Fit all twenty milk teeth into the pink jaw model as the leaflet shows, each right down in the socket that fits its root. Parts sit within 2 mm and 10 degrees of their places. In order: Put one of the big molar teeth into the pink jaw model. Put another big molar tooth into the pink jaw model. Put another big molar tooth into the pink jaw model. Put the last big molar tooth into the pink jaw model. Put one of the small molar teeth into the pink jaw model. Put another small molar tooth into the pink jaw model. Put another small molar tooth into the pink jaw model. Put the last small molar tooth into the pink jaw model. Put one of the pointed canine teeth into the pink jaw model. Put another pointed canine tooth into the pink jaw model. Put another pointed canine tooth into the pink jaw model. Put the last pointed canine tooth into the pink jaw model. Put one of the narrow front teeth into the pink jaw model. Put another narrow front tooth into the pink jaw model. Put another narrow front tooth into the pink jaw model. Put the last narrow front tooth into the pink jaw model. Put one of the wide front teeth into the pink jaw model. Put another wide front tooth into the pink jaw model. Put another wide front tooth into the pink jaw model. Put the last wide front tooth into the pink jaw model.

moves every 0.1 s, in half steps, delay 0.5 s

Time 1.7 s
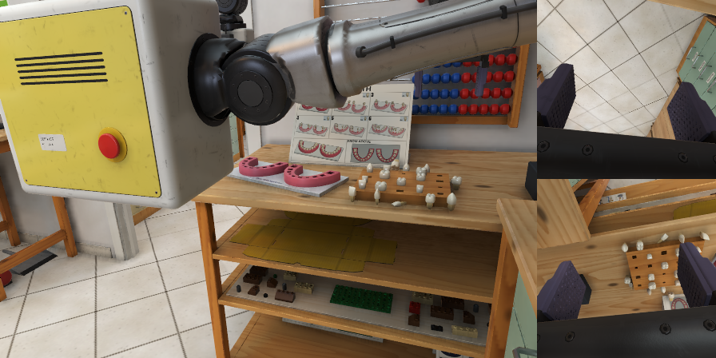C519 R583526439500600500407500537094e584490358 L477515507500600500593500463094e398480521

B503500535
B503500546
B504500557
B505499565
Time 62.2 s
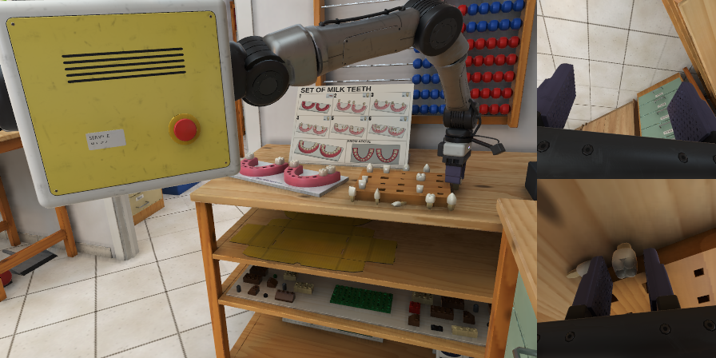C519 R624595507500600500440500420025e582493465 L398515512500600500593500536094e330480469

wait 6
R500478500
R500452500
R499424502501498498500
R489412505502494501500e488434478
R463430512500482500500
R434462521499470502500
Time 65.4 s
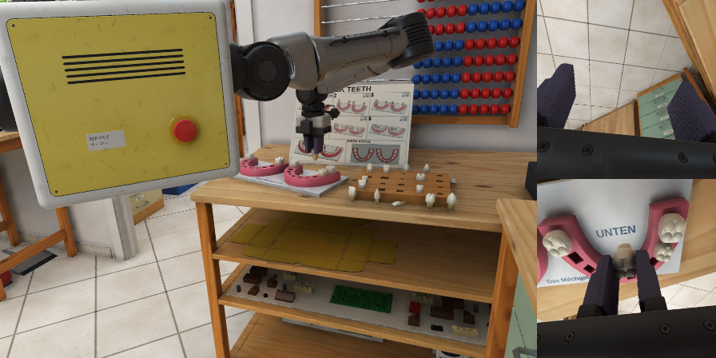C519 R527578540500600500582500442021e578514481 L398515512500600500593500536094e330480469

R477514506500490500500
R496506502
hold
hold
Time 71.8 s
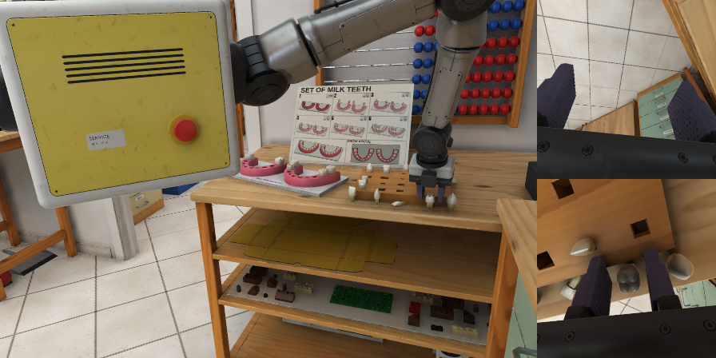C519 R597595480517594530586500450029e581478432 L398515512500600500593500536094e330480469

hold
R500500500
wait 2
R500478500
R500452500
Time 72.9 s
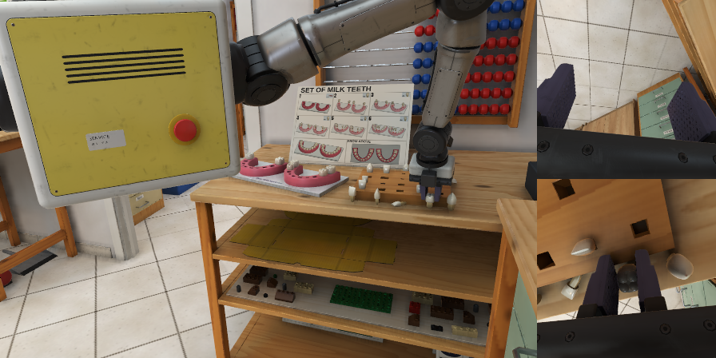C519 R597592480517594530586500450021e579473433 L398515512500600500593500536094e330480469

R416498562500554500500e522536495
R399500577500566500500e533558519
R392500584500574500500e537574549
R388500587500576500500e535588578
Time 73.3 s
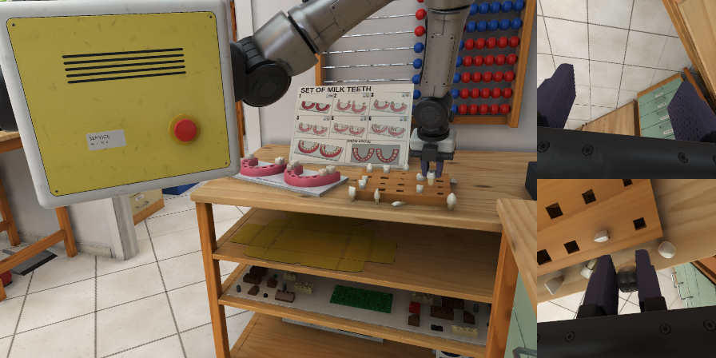C519 R595577481518594529584500446021e573459437 L398515512500600500593500536094e330480469

R386500585500576500500e529600598
R387500584500576500500e517612612
R387500584498576499500e506622619
R389500585498576499500e486630623
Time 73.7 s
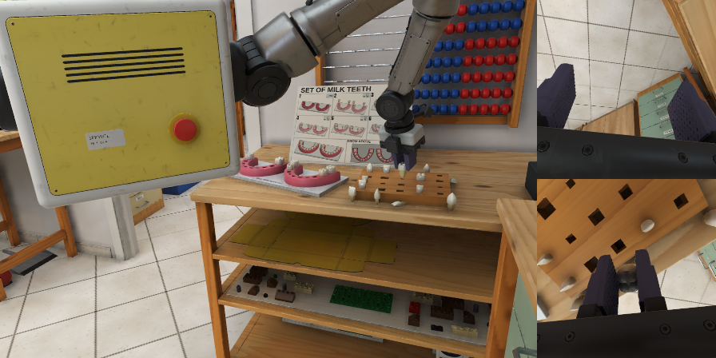C519 R578576495528594520556500417021e579470441 L398515512500600500593500536094e330480469

R388502587501576498500
R389502585501576498500
R387500584500576500500
R387500584500576500500
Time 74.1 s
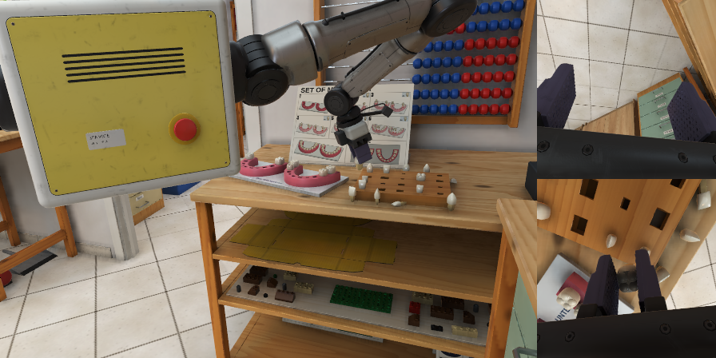C519 R554576513534594502504501400021e583492463 L398515512500600500593500536094e330480469

R387502584500576500500
R387502584500574500500e406560591
R386502585500574500500e401534588
R388500587501576498500e405510579
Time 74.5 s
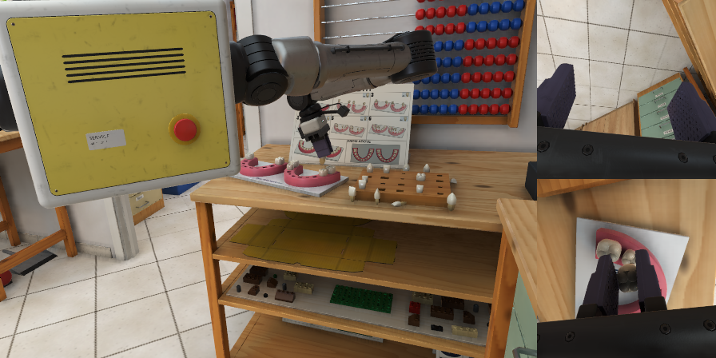C519 R531576531530594483451500413021e573518488 L398515512500600500593500536094e330480469

R388502587501576498500e400510571
R389510585503576499500e398518560
R392520580502574501500e398522550
R409526569502562501500
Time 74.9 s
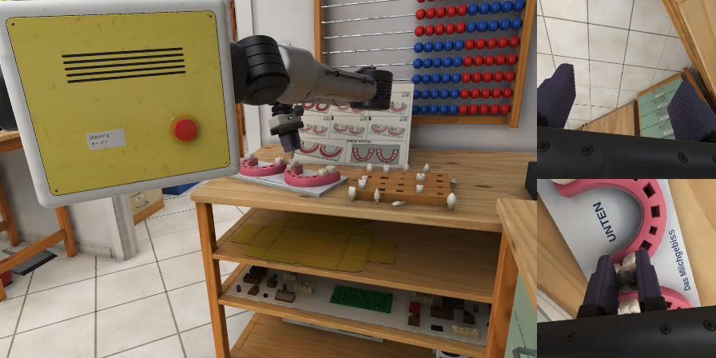C519 R507576549517594469413500451021e554531507 L398515512500600500593500536094e330480469

R430528555503548499500
R461524534503530499500
R485516516503514499500
R499510504
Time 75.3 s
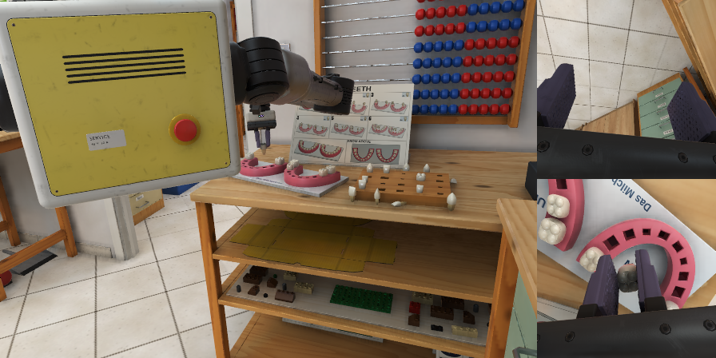C519 R484577567499593464400501503021e533534521 L398515513500600500593500536094e330480469

hold
hold
R502500501
R502500501500502500500
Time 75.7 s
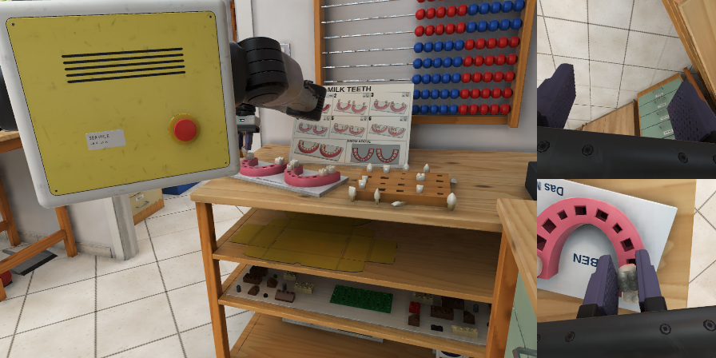C519 R471582577489593466406500533021e522537525 L398515512500600500593500536094e330480469

hold
R503506499
R503516499500502500500
R503524499
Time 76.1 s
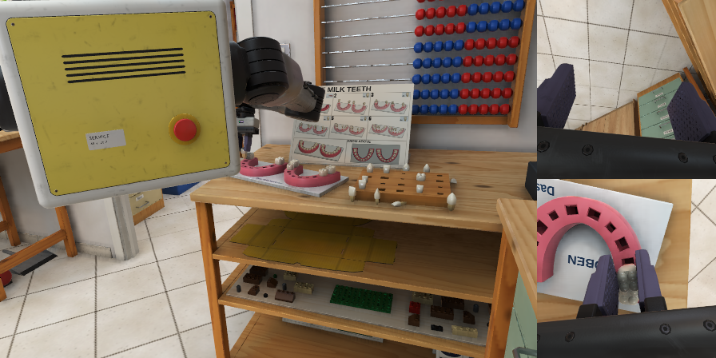C519 R471583577489594467406500533021e522537525 L398515512500600500593500536094e330480469

R503526499
R501524498
R500522500
R502518501
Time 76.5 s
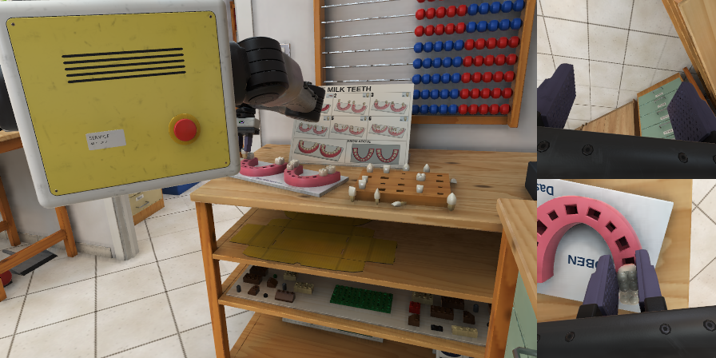C519 R471584577488594467406500535021e522537524 L398515512500600500593500536094e330480469

hold
hold
R502500501500500500510
hold
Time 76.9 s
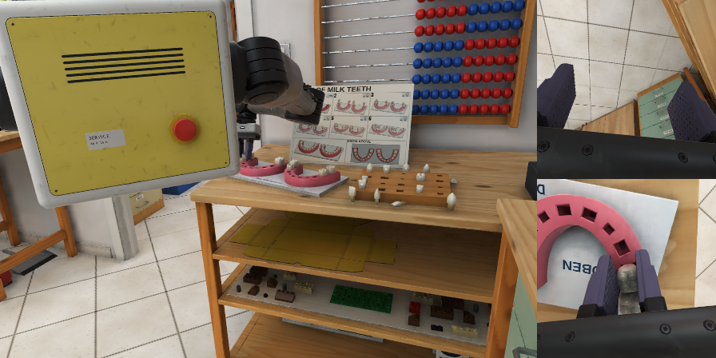C519 R471589577488594467406500535021e521540524 L398515512500600500593500536094e330480469

hold
hold
hold
hold
R498496499
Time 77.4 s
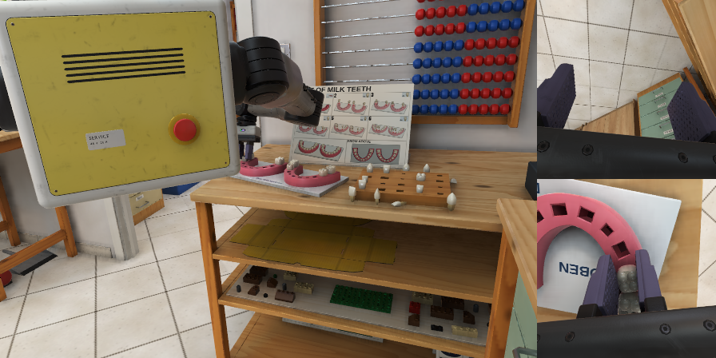C519 R471590577488594467406500535021e521540524 L398515512500600500593500536094e330480469

R500478500
R500456500
R506434499502502501500
R513428494502504501505
R537450484503512499500
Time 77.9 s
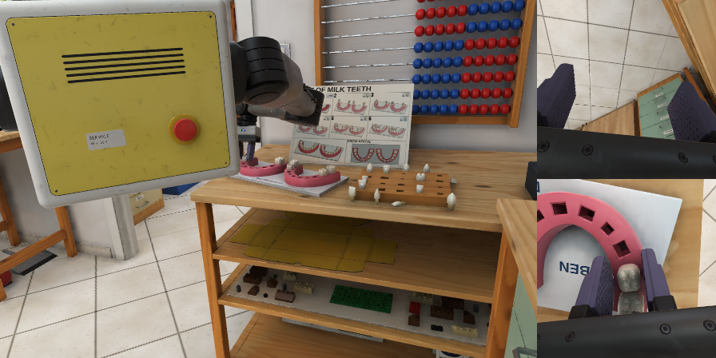C519 R472590577488594467406500535031e521540524 L398515512500600500593500536094e330480469

R561480469504522498500e579488471
R593498454505534496500e611488448
R616500445506540494500e628478429
R628502441508544496500
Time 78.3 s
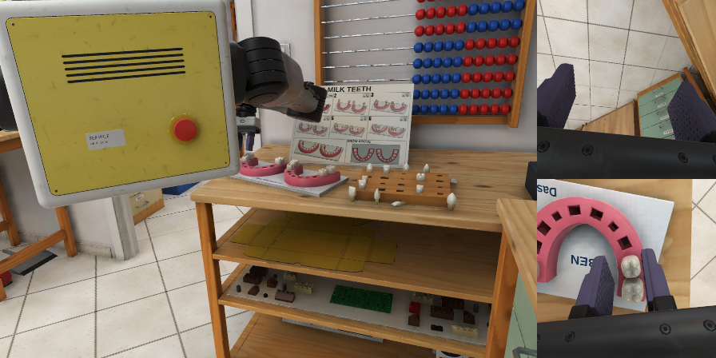C519 R473578577487594468407499536031e525536524 L398515512500600500593500536094e330480469

R629502439508546496500
R629500439506546494500
R629500439506544492500
R628500441506544492500
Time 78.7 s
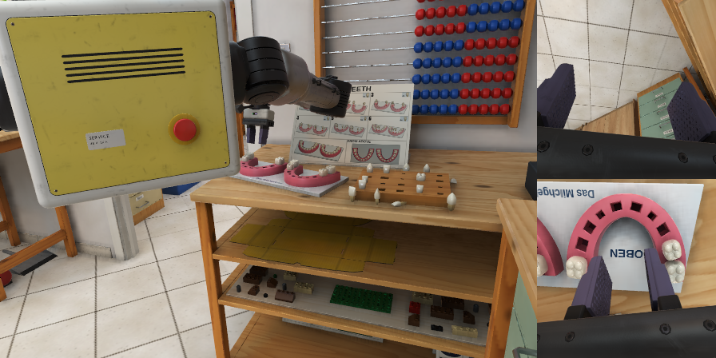C519 R490575568484596475417500555036e546532514 L398515512500600500593500536094e330480469

R626500439506546492500
R627500438503546492500
R627500438503544492500
R628500441504544491500
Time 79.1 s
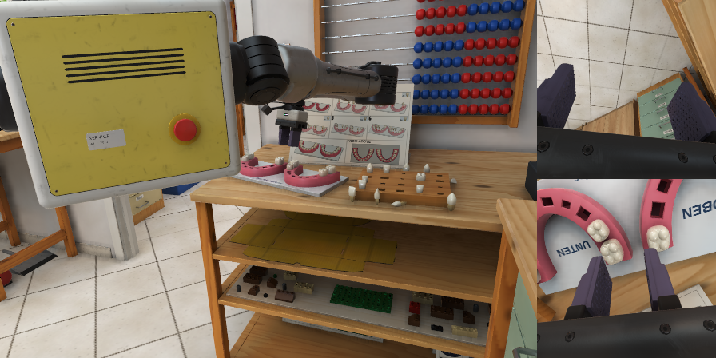C519 R517576555482597486439500579036e569522493 L398515512500600500593500536094e330480469

R628500441502544489500e517426423
R629502439499546490500
R626506439499546490500
R626522439499544490500
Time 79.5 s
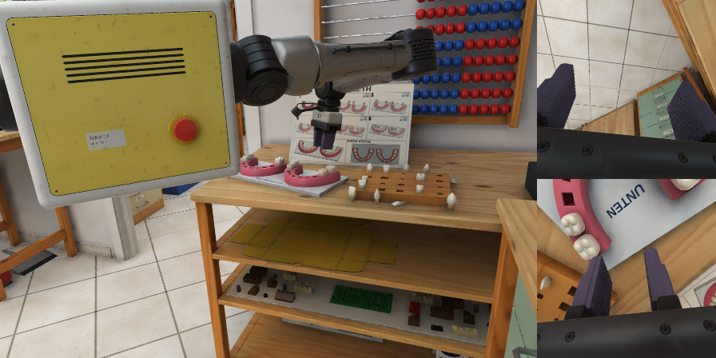C519 R543576542485599495468500595036e581503473 L398515512500600500593500536094e330480469

R626536439499544490500
R620550442499542490500
R606554448499538490500
R577546462497528493500
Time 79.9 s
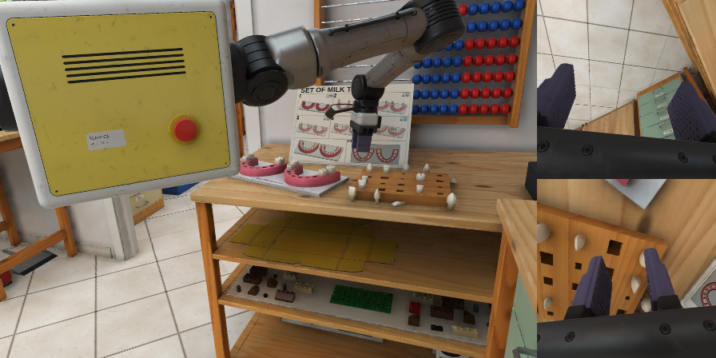C519 R570576529491600500500500600036e583489459 L398515512500600500593500536094e330480469

R549530477498516496500
R523514491499506497500
hold
hold
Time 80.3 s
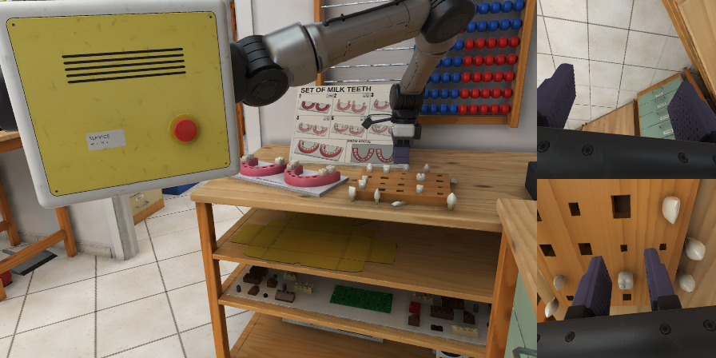C519 R594585517498600501530500595036e583486455 L398515512500600500593500536094e330480469

hold
hold
R500510500500502500500
R500520500
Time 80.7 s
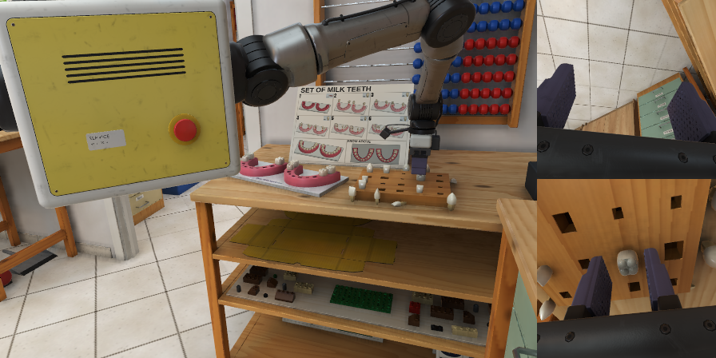C519 R601589513500600500537500593036e583488456 L398515512500600500593500536094e330480469

R500524500
R500520500
R503514499
R500510500
hold
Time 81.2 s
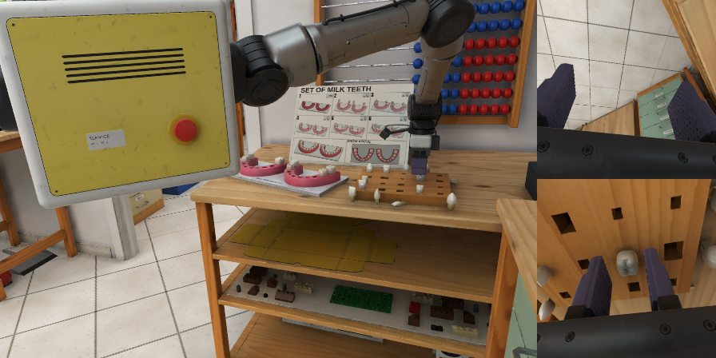C519 R601591514500600500538500593036e583489457 L398515512500600500593500536094e330480469

hold
hold
R501500498500500500478
hold
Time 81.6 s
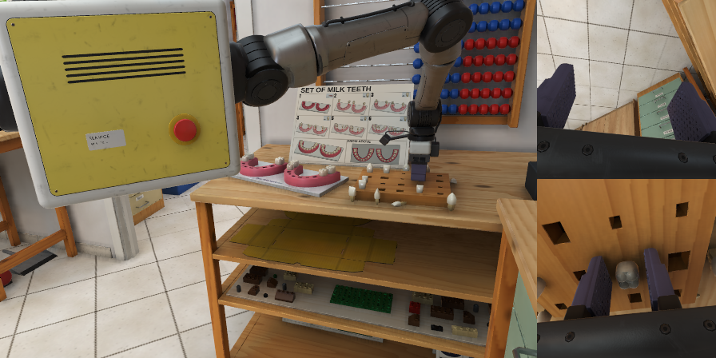C519 R601594513500600500538500592036e583491458 L398515512500600500593500536094e330480469

R500500500
hold
hold
hold
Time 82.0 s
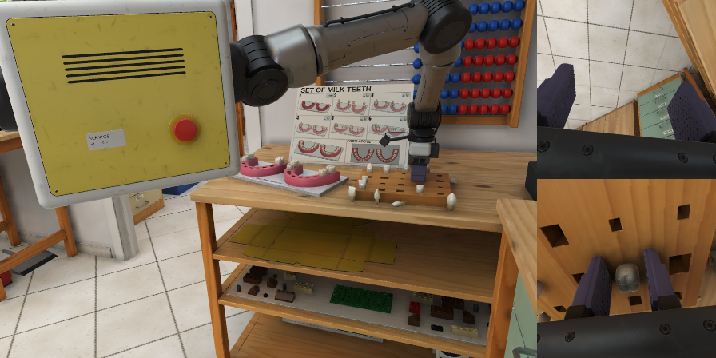C519 R601595513500600500538500593036e583491458 L398515512500600500593500536094e330480469

R500500500500500500492
hold
hold
R500478500
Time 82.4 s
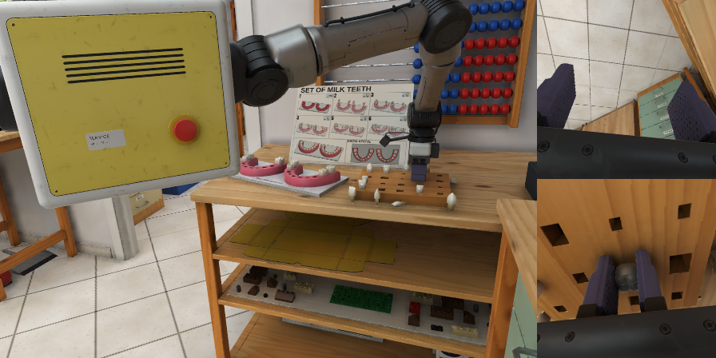C519 R601595513500600500538500593021e583491458 L398515512500600500593500536094e330480469

R500452500
R499422502e498462463
R489408505500498500500e497460457
R464422515500492500500e495466475
R435452526500484500500
R401480540499476502500
R380494550499472502500
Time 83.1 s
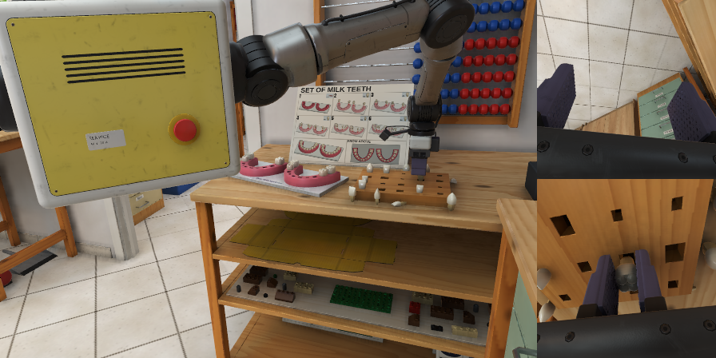C519 R601586514500600500538500593021e583486454 L398515512500600500593500536094e330480469

R368500554500470500500
R367500556500468500500
R367500556500468500500
R368502554499470502500
